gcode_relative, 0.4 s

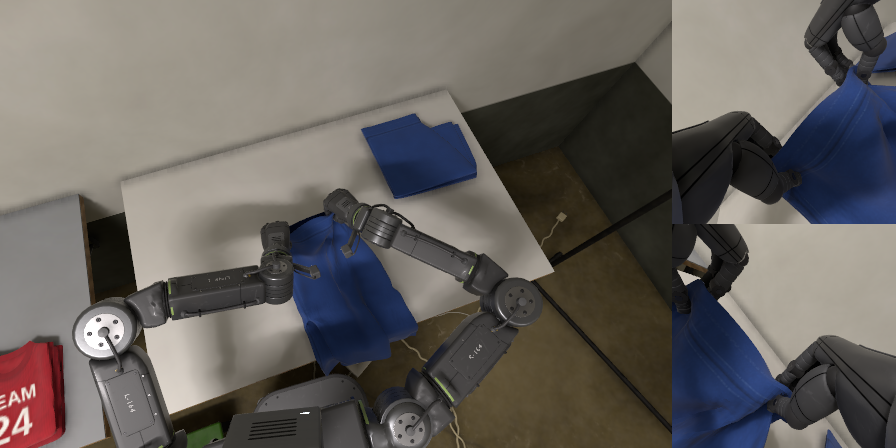R 549 -203 188, 27 14 -95, 85 43 30, 1, tips 12 26 103, 18 39 104, 3 39 106, -11 38 102, -23 70 92. L 516 -80 187, 30 -4 -95, -94 14 -31, 0, tips 14 -27 103, 18 -39 104, 3 -38 105, -10 -38 102, -24 -72 93. Base. Camera 145 -97 1080, 38 -11 -92, -27 -96 1

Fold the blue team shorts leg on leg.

T1 G91 G1 X0.9 Y-0.2 Z-0.6 A0.0 B0.0 C0.0 S0.0
